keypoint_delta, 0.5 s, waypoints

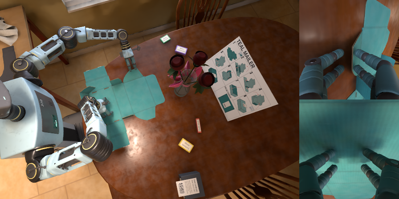R -255 1057 233, 27 96 11, -35 -1 94, 50, tips 18 -33 130, 19 33 131, -19 33 131, -19 -33 131. L -105 1051 514, 25 71 -66, 25 -71 -66, 19, tips 19 18 131, 19 -18 131, -19 -18 131, -19 18 131. Base. Camera 1825, 1 96 27, 100 -1 0

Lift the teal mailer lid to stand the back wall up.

R500506499498500504501500496t500500500i500500501m500500500r500500500 L469502450525454482542469481t500500501i500500500m500500500 B500500500
